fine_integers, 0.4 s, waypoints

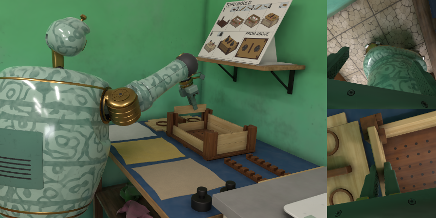R 684 -400 954, 24 -29 -93, -77 -64 0, 11. L 325 165 638, 0 0 -100, 0 -100 0, 110. Base. Camera -833 -596 1307, 95 22 -23, 23 -97 2
68380,-39960,95419,26526,-12527,5184,1119,32473,16531,63778,-31409,-6,22,11000,0,0,0

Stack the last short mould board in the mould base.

68396,-39901,94137,26647,-12468,5244,40,32461,16527,63785,-31403,-3,10,11000,-1,-1,-1
